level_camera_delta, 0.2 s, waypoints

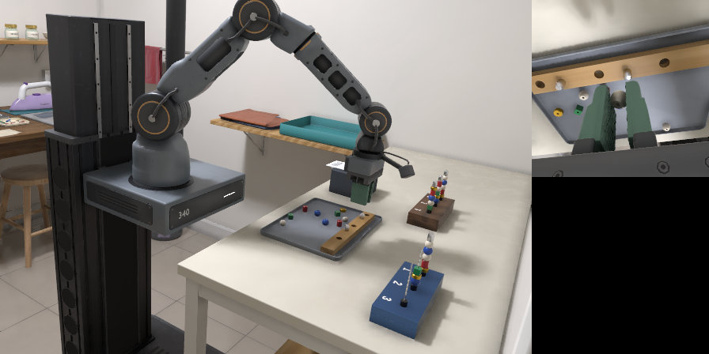R 256 367 993, -1 100 1, -55 0 -83, 14. Base. Camera 477, 3 32 95, 100 -8 0

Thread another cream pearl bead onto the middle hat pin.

R512487446500500500495 B500500500
